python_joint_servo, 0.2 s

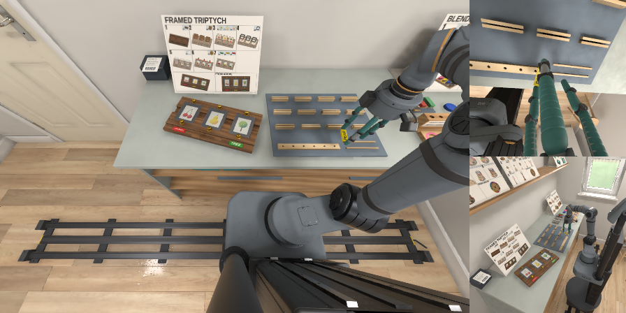R joints 79 -59 3 103 -25 86 -98, 360 -258 84, 2 -1 -100, 79 -61 2, 65. Torso joints 549. Base. Camera 4 171 563, 47 1 -89, 3 -100 0
arm.servo_j([1.385, -1.028, 0.052, 1.802, -0.444, 1.504, -1.711])
arm.gripper.move(0.065)
torso.move(0.549)
base.move(0.000, 0.000, 0.000)

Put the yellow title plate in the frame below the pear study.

arm.servo_j([1.291, -1.087, -0.048, 1.879, -0.455, 1.539, -1.423])
arm.gripper.move(0.059)
